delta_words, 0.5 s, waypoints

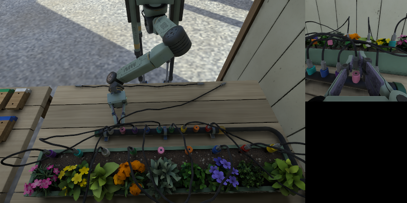R -155 603 298, 21 0 -98, -98 0 -21, 14. Base. Camera 716, -2 83 55, 100 2 0

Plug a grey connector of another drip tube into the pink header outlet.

R near 1 tipaway 0 close 14 B500500500
